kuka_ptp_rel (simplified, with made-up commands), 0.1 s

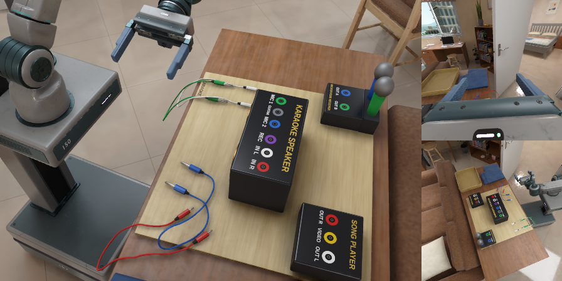R joints 95 -39 95 109 -38 72 -79, 461 -33 367, 2 -97 -26, -100 -3 4, 110. Torso joints 499. Base. Camera 819 -514 845, -26 58 -77, 91 41 0

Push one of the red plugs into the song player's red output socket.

SET_base({forward 22.2, left -0.2, turn_left -1.31})
